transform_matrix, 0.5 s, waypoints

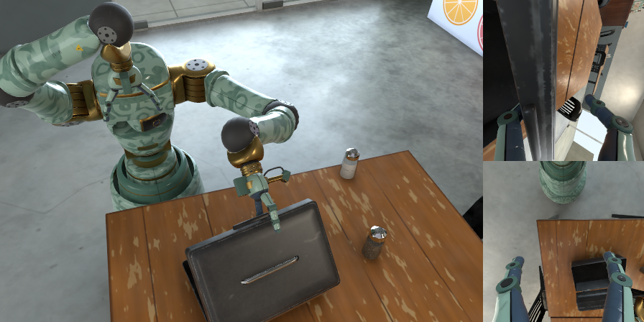R 357 -13 1036, 0 0 -100, 0 100 0, 83, tips 0 -50 96, 0 49 97. L 624 164 941, 86 4 -51, 51 7 86, 44, tips 0 29 97, 0 -26 96. Camera 979 -5 1509, -66 22 -72, 32 95 0
right matrix: -1.000 -0.001 -0.003 0.357 -0.001 1.000 -0.004 -0.013 0.003 -0.004 -1.000 1.036; gripper: 0.083; thumb: 0.000 -0.050 0.096; index: 0.000 0.049 0.097
left matrix: -0.067 0.508 0.859 0.624 0.997 0.065 0.039 0.164 -0.036 0.859 -0.511 0.941; gripper: 0.044; thumb: 0.000 0.029 0.097; index: 0.000 -0.026 0.096

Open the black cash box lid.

left matrix: -0.060 0.325 0.944 0.706 0.998 0.041 0.049 0.175 -0.022 0.945 -0.327 0.952; thumb: 0.000 0.029 0.096; index: 0.000 -0.026 0.097
